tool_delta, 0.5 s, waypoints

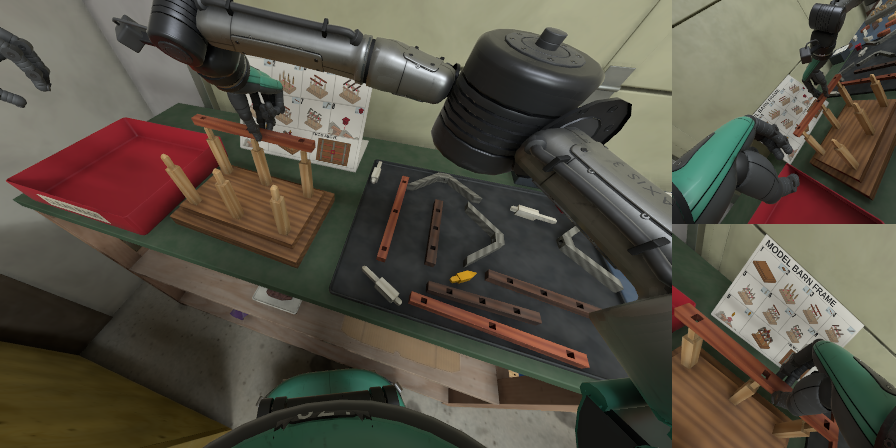R -151 239 430, -1 100 7, 23 -6 97, 14, tips 15 35 126, 21 66 128, 3 64 127, -10 40 66, -22 39 59. L -460 141 363, 28 94 20, -77 34 -54, 27, tips 15 -26 125, 24 -68 125, 6 -68 126, -10 -40 66, -21 -39 60. Base. Camera 443, 1 78 62, 100 -1 0

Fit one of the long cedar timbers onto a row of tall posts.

R499500509500500500486t500522493i500492498m501488495r500500500l501500499 L500500500500500500501t500500500i500499501m500499500l500500500 B500500500
